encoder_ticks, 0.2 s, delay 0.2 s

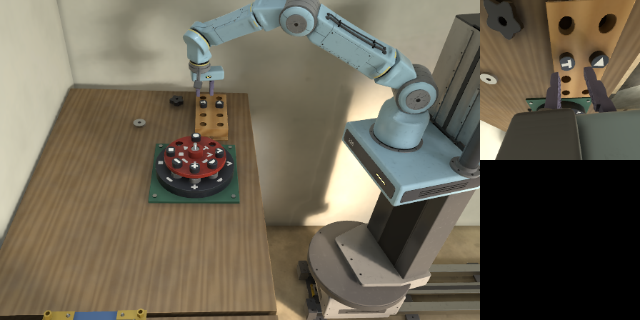R joints 24 58 -15 66 -4 69 35, 618 -338 91, -1 0 -100, -100 8 1, 34. Torso joints 580. Camera 926 880 880, -28 -71 -65, -95 30 7
2319,2711,1875,2794,2002,2831,2451,34,580

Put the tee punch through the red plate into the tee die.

2321,2721,1876,2795,2009,2816,2456,34,580
